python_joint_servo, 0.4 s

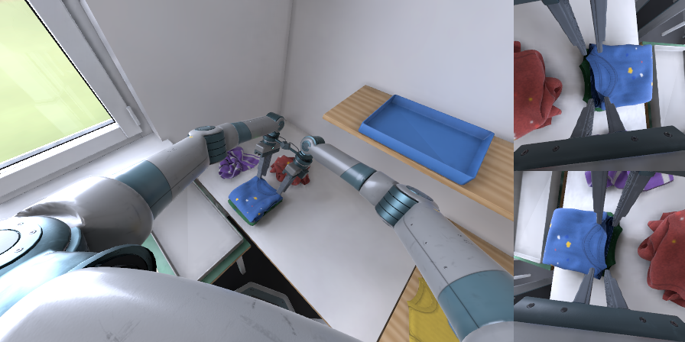R joints 58 7 -77 60 82 -79 -14, 595 57 863, -29 29 -91, 82 -42 -39, 24. L joints 64 10 -78 39 75 -96 -87, 654 171 863, -40 7 -92, -82 42 39, 24. Torso joints 876. Base. Head 18 52. Camera 129 24 1593, 58 19 -79, 31 -95 0
right.servo_j([1.010, 0.123, -1.338, 1.050, 1.435, -1.384, -0.239])
right.gripper.move(0.024)
left.servo_j([1.109, 0.175, -1.361, 0.679, 1.317, -1.683, -1.522])
left.gripper.move(0.024)
torso.move(0.876)
base.move(0.000, 0.000, 0.000)
head.move(0.315, 0.909)

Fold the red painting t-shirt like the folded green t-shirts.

right.servo_j([1.065, 0.165, -1.403, 1.204, 1.269, -1.349, -0.093])
left.servo_j([1.116, 0.292, -1.348, 0.936, 1.317, -1.537, -1.418])
